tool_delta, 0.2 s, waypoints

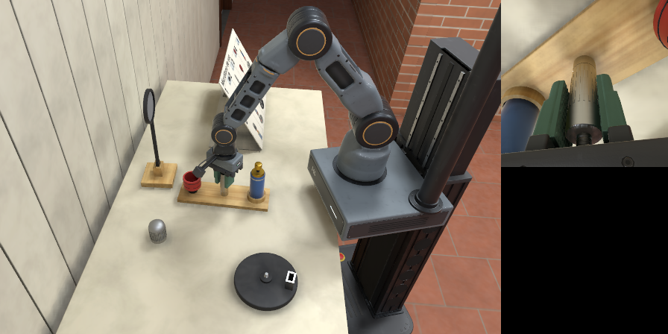R -47 859 906, 0 100 -1, -85 0 53, 25. Base. Camera 1753, 2 66 75, 100 -4 0

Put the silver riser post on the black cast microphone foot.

R500500493500500500476 B500500500
